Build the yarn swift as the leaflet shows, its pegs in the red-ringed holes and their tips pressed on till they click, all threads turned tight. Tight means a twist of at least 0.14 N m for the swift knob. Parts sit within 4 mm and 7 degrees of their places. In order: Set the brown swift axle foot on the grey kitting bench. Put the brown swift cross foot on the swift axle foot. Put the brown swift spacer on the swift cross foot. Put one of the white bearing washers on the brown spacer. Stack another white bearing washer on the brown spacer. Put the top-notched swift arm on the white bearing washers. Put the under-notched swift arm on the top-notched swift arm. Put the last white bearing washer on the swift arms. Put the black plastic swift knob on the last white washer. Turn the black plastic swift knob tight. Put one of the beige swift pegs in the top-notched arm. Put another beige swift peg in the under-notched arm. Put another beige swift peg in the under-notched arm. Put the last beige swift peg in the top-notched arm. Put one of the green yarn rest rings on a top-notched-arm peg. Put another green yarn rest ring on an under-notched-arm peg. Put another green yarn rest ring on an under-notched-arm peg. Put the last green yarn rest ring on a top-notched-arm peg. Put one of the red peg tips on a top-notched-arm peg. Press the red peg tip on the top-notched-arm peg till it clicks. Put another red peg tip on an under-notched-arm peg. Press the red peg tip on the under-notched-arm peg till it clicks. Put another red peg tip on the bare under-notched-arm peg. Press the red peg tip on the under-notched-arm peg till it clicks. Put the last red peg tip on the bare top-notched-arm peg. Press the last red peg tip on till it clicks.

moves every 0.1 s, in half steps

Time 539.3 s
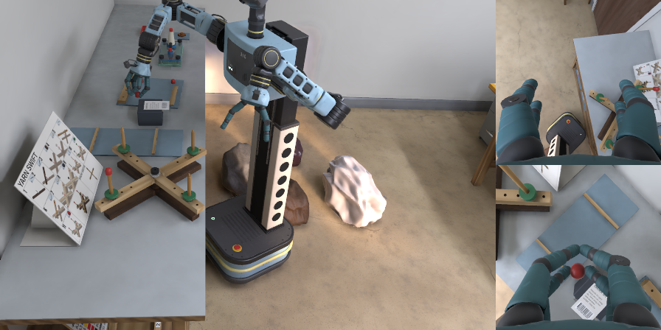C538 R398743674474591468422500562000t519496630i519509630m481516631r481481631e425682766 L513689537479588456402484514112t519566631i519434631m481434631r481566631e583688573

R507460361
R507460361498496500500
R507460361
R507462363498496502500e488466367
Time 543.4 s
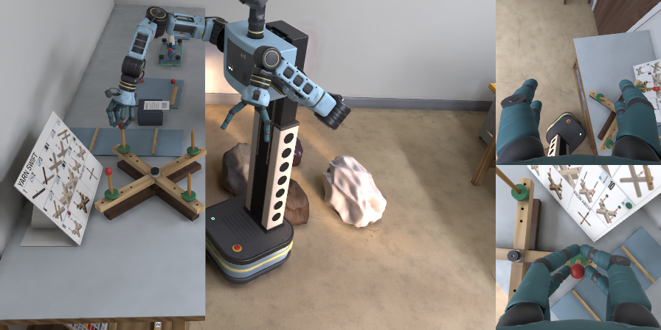C538 R395742615475591466420500559000t519496630i519509630m481516631r481481631e419678709 L513689537479588457402484514112t519566631i519434631m481434631r481566631e583689573

hold
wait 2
Rt500501500i500499499m500496499r500504499
Rt500491501i500507500m500501499r500500499
Rt500480501i500516501m500507500r500495500
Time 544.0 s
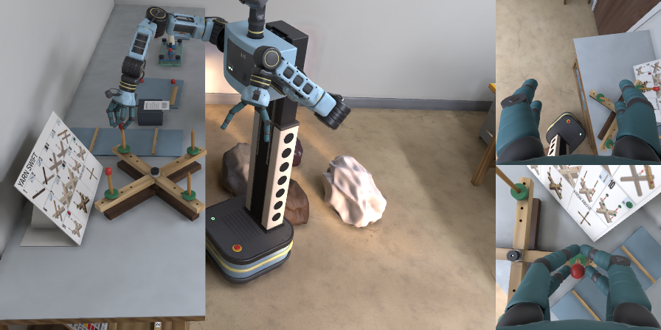C538 R395743615475591466420500559000t519494631i519510630m481517631r481481631e419678709 L513689537479588457402484514112t519566631i519434631m481434631r481566631e583689573

Rt500478501i500517501m500509500r500494500
Rt500485500m500508500r500494500
hold
Rm500502500r500498500
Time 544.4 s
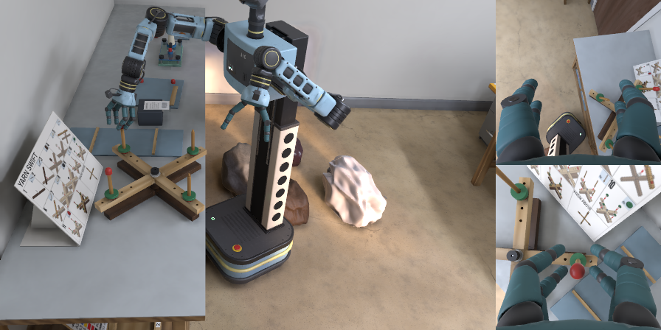C538 R395743615475591466420500559037t519473631i519526631m481526631r481474631e419678709 L513689537479588457402484514112t519566631i519434631m481434631r481566631e583689573

hold
R500504502502500498500t500501500
R500514502507500493500i500499500
R500524500514500489500
R500530498517500487500
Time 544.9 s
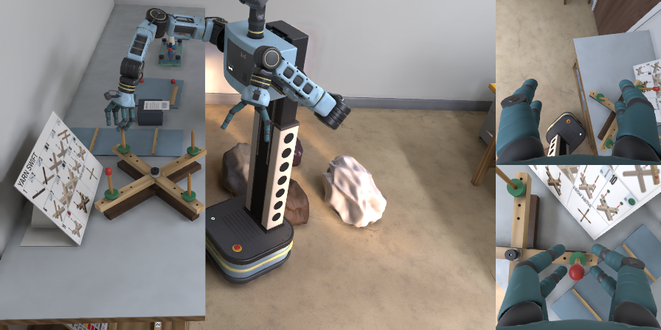C538 R395745615478593469420500559036t519474631i519526631m481526631r481474631e419680706 L513689537479588457402484514112t519566631i519434631m481434631r481566631e583689573

R498532498519500485500
R500534498521500486500
R500534500521500486500
R500534500521500486500
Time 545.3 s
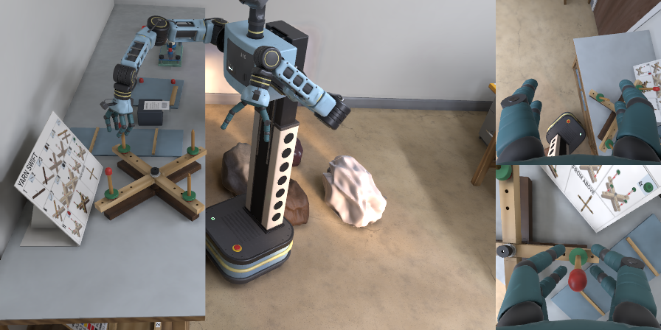C538 R395751614486597481420500559035t519474631i519526631m481526631r481474631e422684698 L513689537479588457402484514112t519566631i519434631m481434631r481566631e583689573

R500536500517500487500
R502536500514500491500
R502538502509500494500t500505500i500494500m500495500r500505500
R502536502
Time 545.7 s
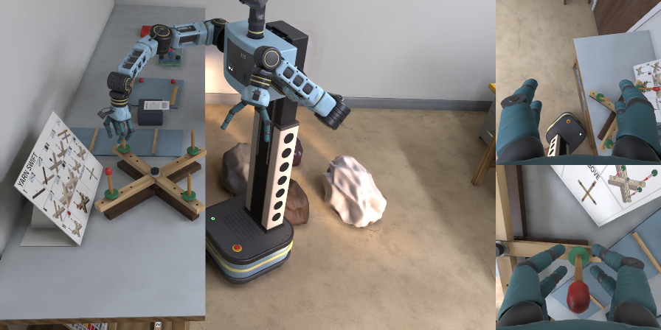C538 R395757614492599490420500559034t519475631i519525631m481525631r481475631e426690691 L513689537479588457402484514112t519566631i519434631m481434631r481566631e583689573

R502528502t500505500m500495500
R501518504t500505500i500494500m500495500r500504500
R499508504t500505500i500494500m500495500r500504500
Rt500505500i500494500m500495500r500504500
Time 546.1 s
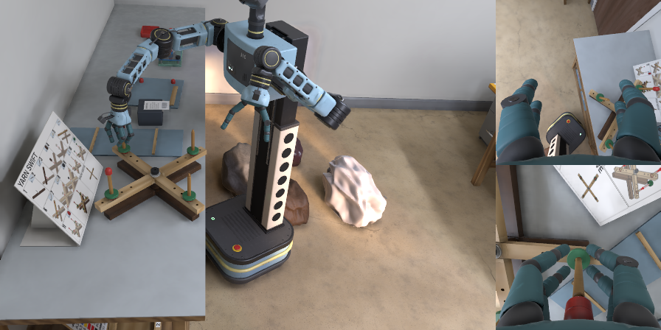C538 R395761614493599490420500559020t519482631i519518631m481519631r481480631e427692690 L513689537479588457402484514112t519566631i519434631m481434631r481566631e583689573

Rt500505500i500494500m500495500r500504500
Rt500505500i500494500m500495500r500504500
Rt500505500i500494500m500495500r500504500
Rt500505500i500494500m500495500r500504500
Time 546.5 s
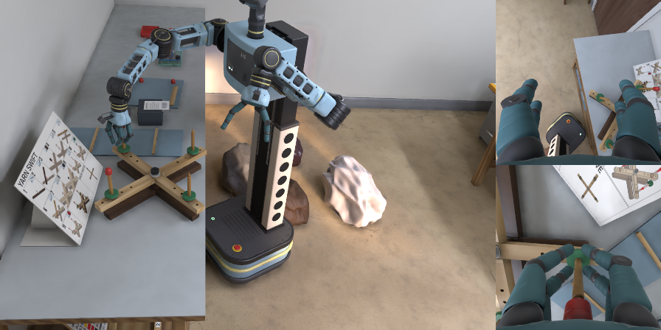C538 R395761614493599490420500559007t519488631i519511631m481514631r481485631e427692690 L513689537479588457402484514112t519566631i519434631m481434631r481566631e583689573

Rt500505500i500494500m500495500r500504500
Rt500505500i500495500m500499500r500499500
Rt500505500m500501500r500499500
Rt500502499i500496498m500495498r500505498
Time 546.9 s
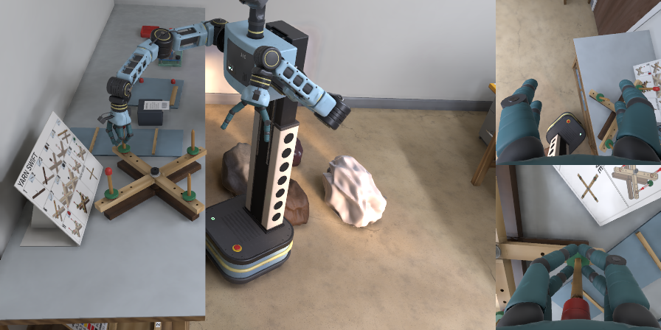C538 R395761614493599490420500559000t519493632i519507632m481512632r481485631e427692690 L513689537479588457402484514112t519566631i519434631m481434631r481566631e583689573

Rt500503498i500493496m500492497r500508497
Rt500503498i500493497r500508498
R503498505
Rm500493498
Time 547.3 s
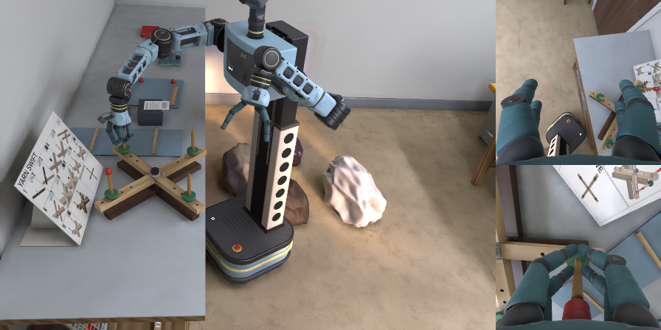C538 R395761614493599490420500559000t519493631i519505631m481511631r481486631e427692690 L513689537479588457402484514112t519566631i519434631m481434631r481566631e583689573

R503498505
hold
hold
R499504504498500498500
R499508506495500495500t500503499i500495498
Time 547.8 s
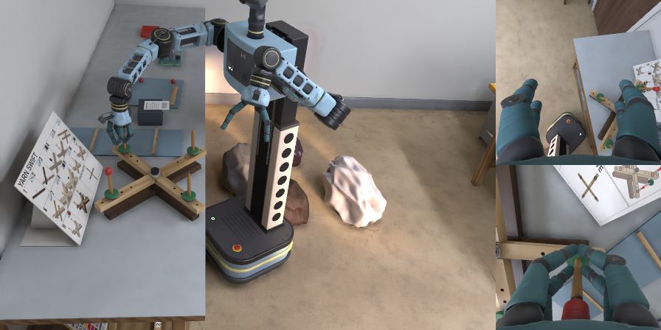C538 R395761614493599490420500559000t519493631i519505631m481511631r481486631e426692690 L513689537479588457402484514112t519566631i519434631m481434631r481566631e583689573

R496512507493500493500
R494514509493500493500
R494516509493500493500
R494516509493500493500t500502499i500496498
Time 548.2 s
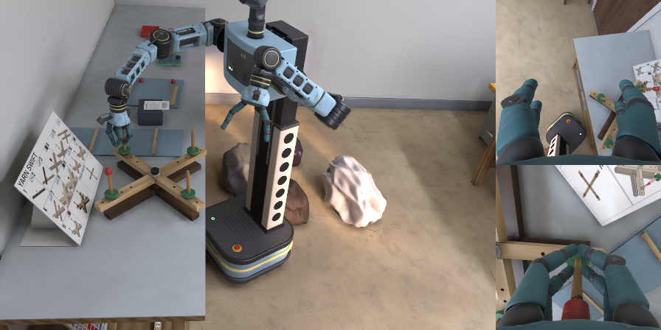C538 R394764614497599487420506559000t519493631i519505631m481511631r481486631e425694692 L513689537479588457402484514112t519566631i519434631m481434631r481566631e583689573

R496516507493500495500
R499518506
R501518504
R504520503498500500500
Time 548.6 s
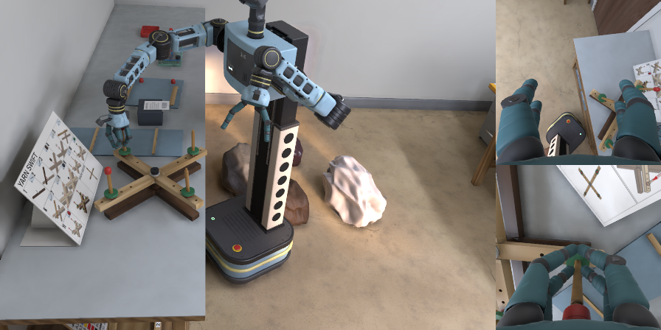C538 R394766615500599484420509559000t519492631i519505631m481510631r481487631e425696693 L513689537479588457402484514112t519566631i519434631m481434631r481566631e583689573

Ri500496498
hold
hold
hold
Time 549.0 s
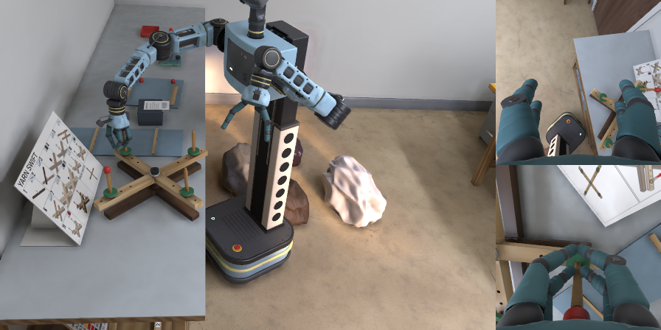C538 R394767615500599484420510559000t519492631i519505631m481509631r481488631e425697693 L513689537479588457402484514112t519566631i519434631m481434631r481566631e583688573

hold
hold
hold
R501506504498500502500
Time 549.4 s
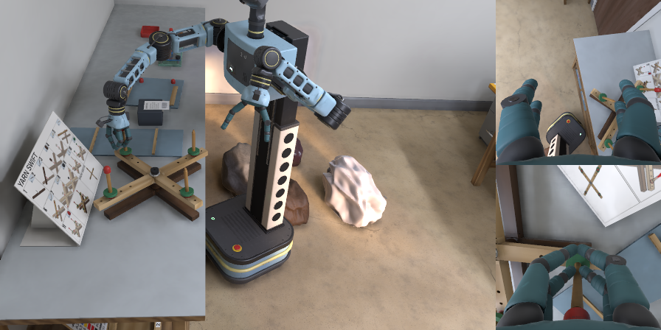C538 R394767615500599484420510559000t519492631i519505631m481509631r481489631e425697693 L513689537479588457402484514112t519566631i519434631m481434631r481566631e583688573

R501506504495500503500
hold
R501506504495500503500
hold
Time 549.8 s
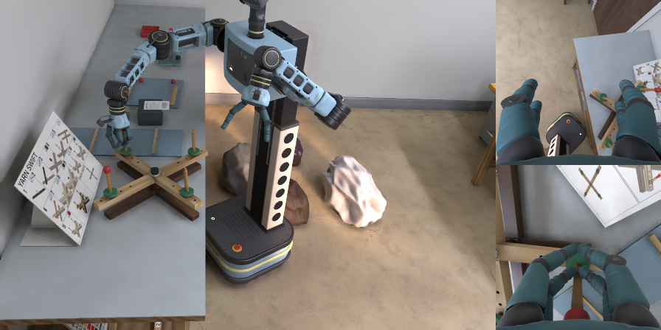C538 R394767615499598482420510559000t519492631i519505631m481508631r481489630e424696694 L513689537479588457402484514112t519566631i519434631m481434631r481566631e583688573

Rt500502499i500497498
hold
hold
R502498500502500500500t500500499i500499498m500499499r500501499
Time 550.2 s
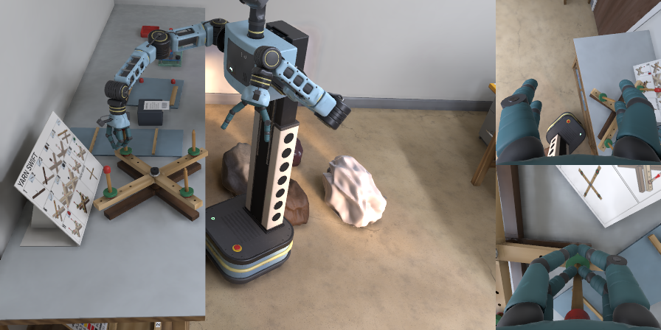C538 R394767615499598481420510559000t519493631i519506631m481507630r481490630e423696695 L513689537479588457402484514112t519566631i519434631m481434631r481566631e583688573

R502490500506500499500t500492500i500508500m500507500r500495500
R504482499510500502500t500483501i500518501m500515501r500487501
R507476497511500508500t500482501i500520501m500518501r500485501
R509470496510500510500
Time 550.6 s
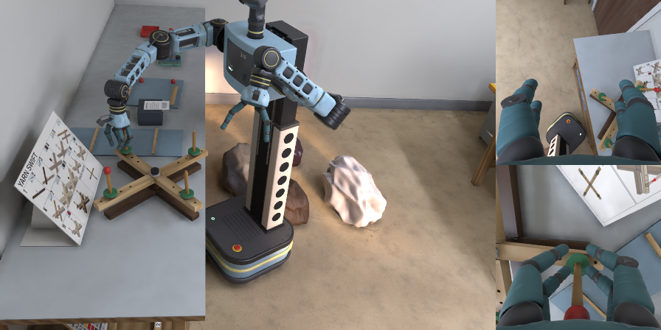C538 R395765614497599487420505559028t519477631i519521631m481521631r481479631e425695692 L513689537479588457402484514112t519566631i519434631m481434631r481566631e583689573

R509466498508500512500
R506462499507500507500i500503500m500503500
R504460501
R504470503t500501500
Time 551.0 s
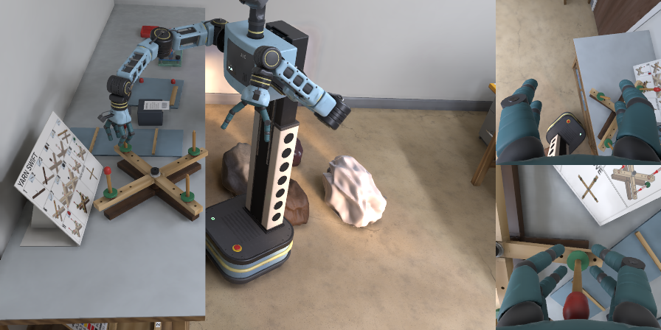C538 R395759614493599490420500559037t519473631i519526631m481525631r481475631e426692690 L513689537479588457402484514112t519566631i519434631m481434631r481566631e583689573

Ri500499500
hold
hold
hold
R501470504
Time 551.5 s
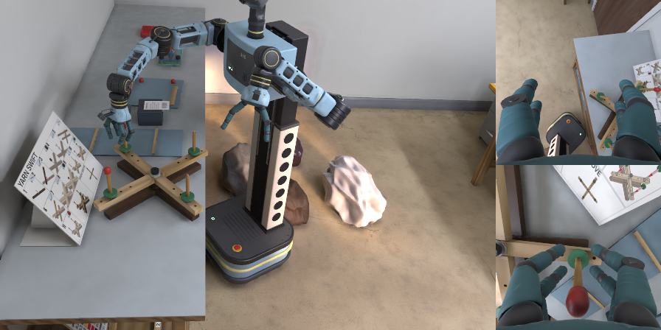C538 R395757614493599490420500559035t519474631i519526631m481525631r481475631e426690690 L513689537479588457402484514112t519566631i519434631m481434631r481566631e583689573

R501440504
R501404504
R501384504500502500500t500498500i500503500m500503500r500497500
R500386512502512502500
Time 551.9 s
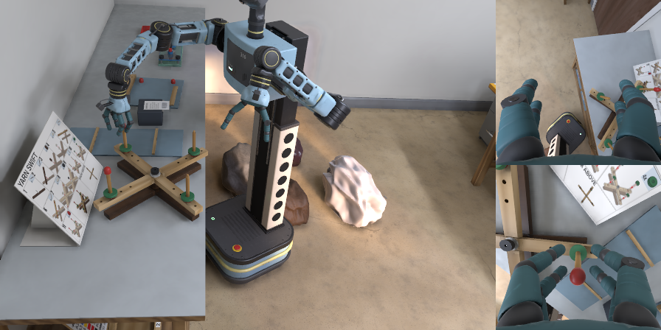C538 R395745614493599490420500560035t519474631i519526631m481526631r481474631e426684691 L513689537479588457402484514112t519566631i519434631m481434631r481566631e583689573

R500402520503522505500r500498500e507446505
R498434530505534507500i500501500m500501500e502456511
R499464536507540507500e500466512
R497484538509546508500
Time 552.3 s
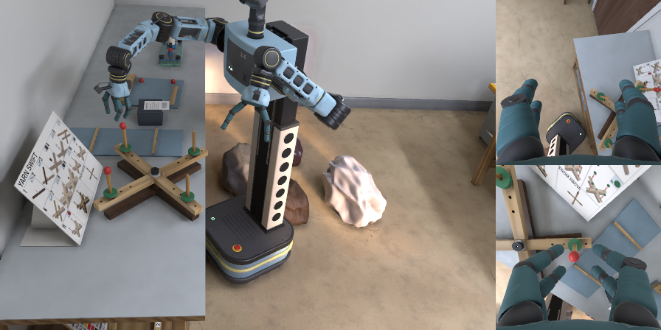C538 R395732618488599494430496572039t519472631i519528631m481528631r481472631e426676694 L513689537479588457402484514112t519566631i519434631m481434631r481566631e583688573

R498490538508546510500
R498492538508546510500
R498492538508546510500
R497494538508546510500
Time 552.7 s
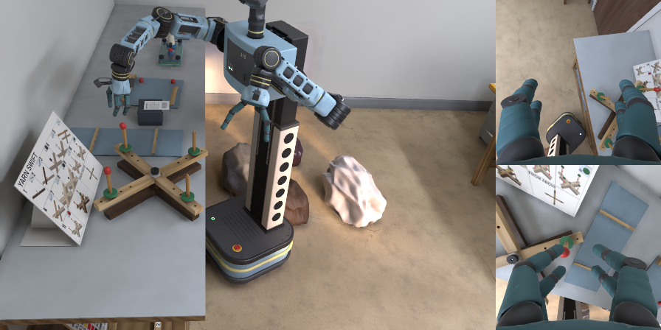C538 R394731624482598503452489587039t519472631i519528631m481528631r481472631e426673696 L513689537479588457402484514112t519566631i519434631m481434631r481566631e583688573

R497494538508546510500
R497494538508546510500
R498494538506546509500
R498494538506546509500
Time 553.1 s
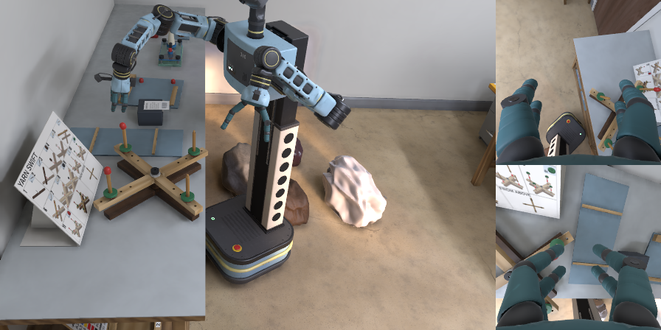C538 R394730629479597512478483596039t519472631i519528631m481528631r481472631e426671697 L513689537479588457402484514112t519566631i519434631m481434631r481566631e583688573

R497494538509546508500
R497494538509546508500
R497494538508546510500
R497494538508546510500
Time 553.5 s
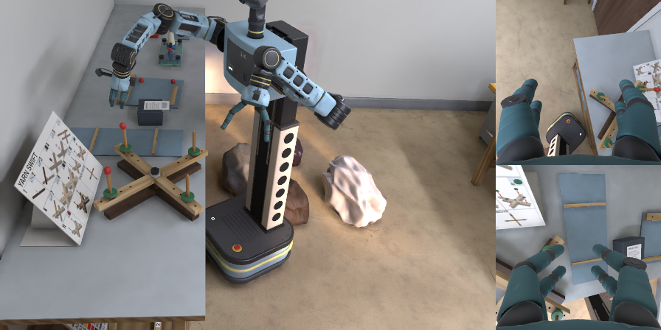C538 R393729636479595522505478598039t519472631i519528631m481528631r481472631e426670697 L513689537479588457402484514112t519566631i519434631m481434631r481566631e583688573

R497494538508546510500
R497492538508546510500
R497494538508544510500
R497494536506544509500
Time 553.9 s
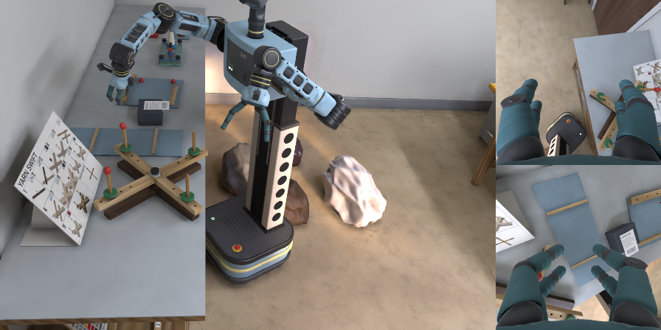C538 R392728642480593532531475592039t519472631i519528631m481528631r481472631e427670697 L513689537479588457402484514112t519566631i519434631m481434631r481566631e583688573

R497496534507542507500
R498510528505534505500
R498526522505522505500
R499526514504512503500
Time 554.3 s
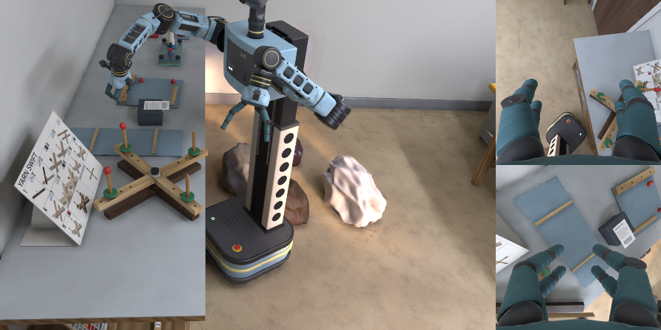C538 R392729646484591538550474582039t519472631i519528631m481528631r481472631e426670697 L513689537479588457402484514112t519566631i519434631m481434631r481566631e583688573

hold
hold
hold
hold
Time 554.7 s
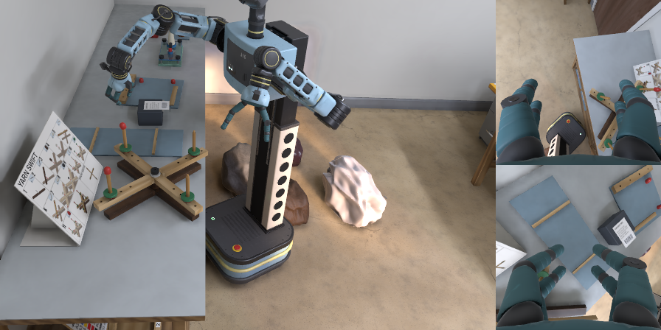C538 R392731647485590540552473581039t519472631i519528631m481528631r481472631e426671697 L513689537479588457402484514112t519566631i519434631m481434631r481566631e583688573

B502504500
B508514500
B516528500
B522539500
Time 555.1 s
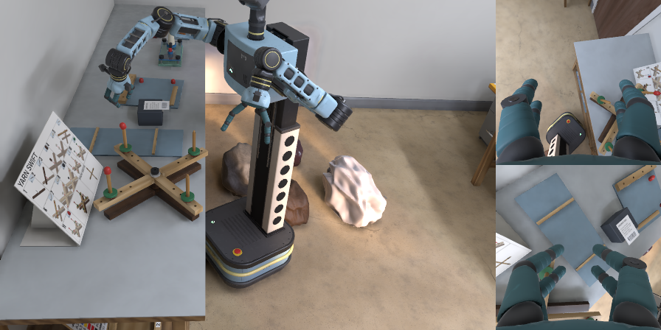C538 R392731639485591539552474581039t519472631i519528631m481528631r481472631e427672690 L514688530479587456402484514112t519566631i519434631m481434631r481566631e584688566

B525544500
B524541500
B519533500
B510519500
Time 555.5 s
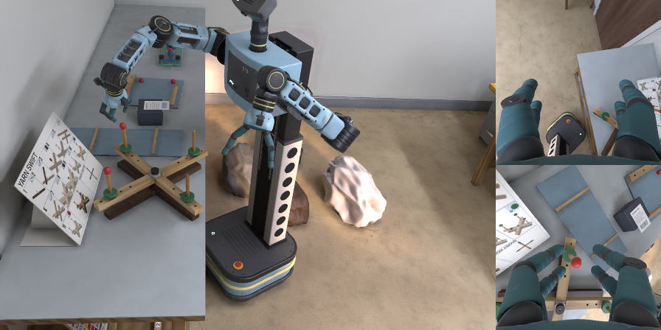C538 R394731616485590540552473581039t519472631i519528631m481528631r481472631e428671670 L516690507479588457402484514112t519566631i519434631m481434631r481566631e585688546

hold
hold
hold
hold
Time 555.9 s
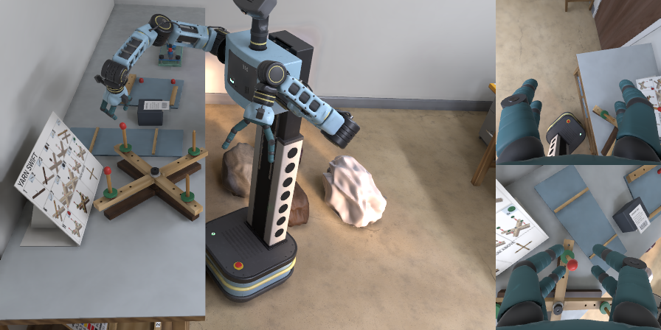C538 R394731620485591539552474581039t519472631i519528631m481528631r481472631e428671669 L516688511479587456402484514112t519566631i519434631m481434631r481566631e586688545

hold
hold
hold
hold
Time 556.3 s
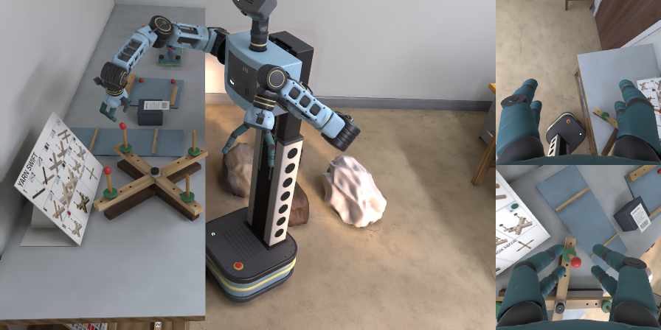C538 R394731618485590540552473581039t519472631i519528631m481528631r481472631e428671669 L516689508479588457402484514112t519566631i519434631m481434631r481566631e586688545

hold
hold
hold
R502512500
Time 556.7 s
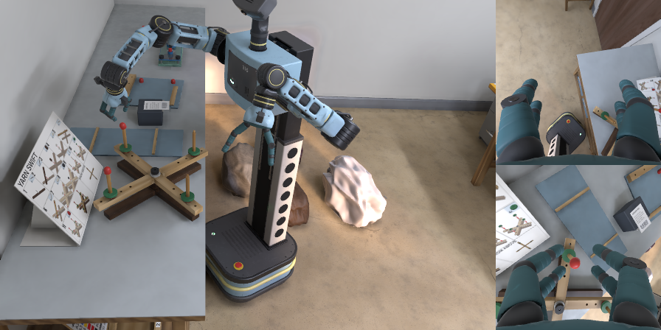C538 R394731618485591540552473581039t519472631i519528631m481528631r481472631e428671669 L516689509479588457402484514112t519566631i519434631m481434631r481566631e586688545

R500522500
R500528502
R500526500
R502518500
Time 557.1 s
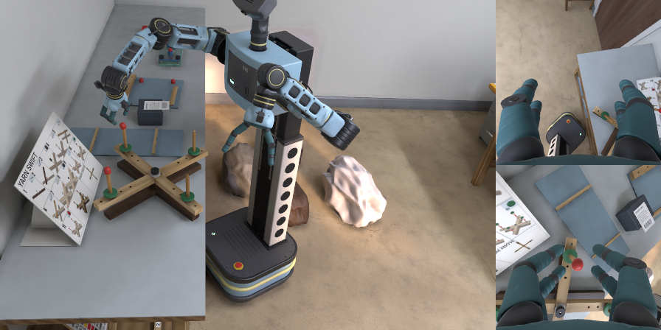C538 R394736618485590540552473581039t519472631i519528631m481528631r481472631e428673668 L516689509479588457402484514112t519566631i519434631m481434631r481566631e586688545

hold
hold
R501500504
hold
hold
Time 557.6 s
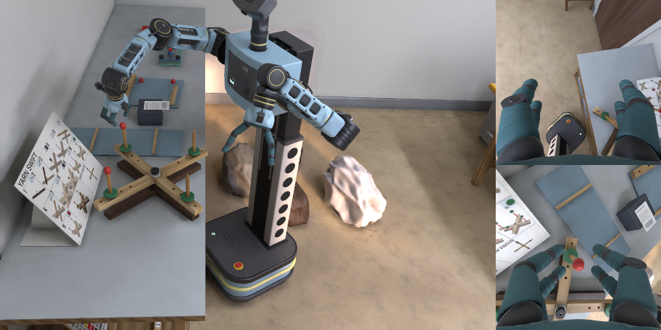C538 R394736618485590540552473581039t519472631i519528631m481528631r481472631e428674668 L516689509479588457402484514112t519566631i519434631m481434631r481566631e586688545

hold
R501510504503498496500
R501522506507496495500
R502532509509496494500
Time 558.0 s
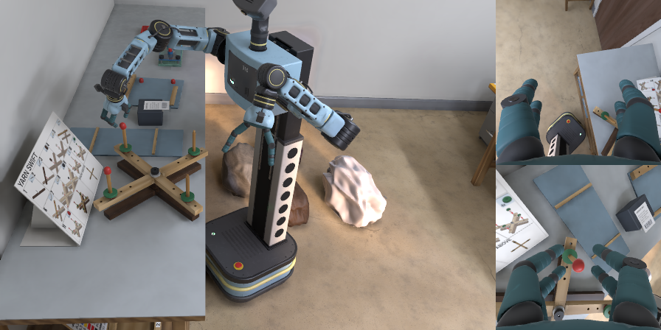C538 R394738618485590541551471581039t519472631i519528631m481528631r481472631e428675667 L516689509479588457402484514112t519566631i519434631m481434631r481566631e586688545

R502534509509496496500
R504532509505496497500
R506528511t500506500i500495500m500495500r500505500
R504520511
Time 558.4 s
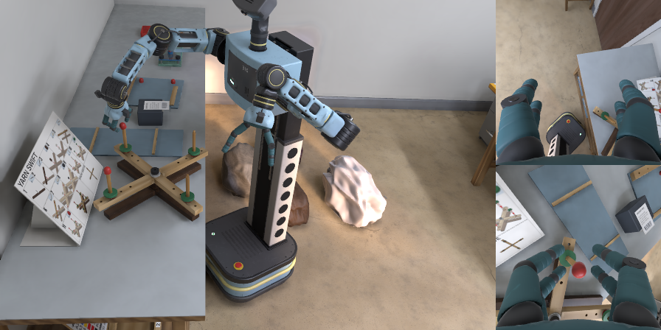C538 R395744619487589544549467581035t519475631i519526631m481526631r481474631e428678666 L516689509479588457402484514112t519566631i519434631m481434631r481566631e586688545

R502512509500500500500i500495500m500495500r500505500
Rt500506500i500495500m500495500r500505500
Rt500506500i500495500m500495500r500505500
Rt500506500i500495500m500495500r500505500
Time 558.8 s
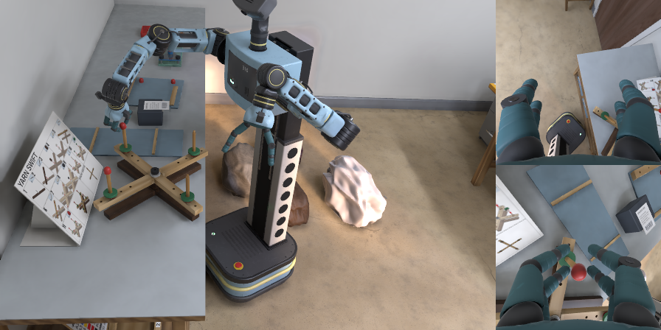C538 R395745620487589544549467581022t519482631i519521631m481520631r481480631e428679666 L516689509479588457402484514112t519566631i519434631m481434631r481566631e586688545

Rt500506500i500495500m500495500r500505500
Rt500506500i500495500m500495500r500505500
Rt500506500i500495500m500499500r500501500
Rt500506500i500495500
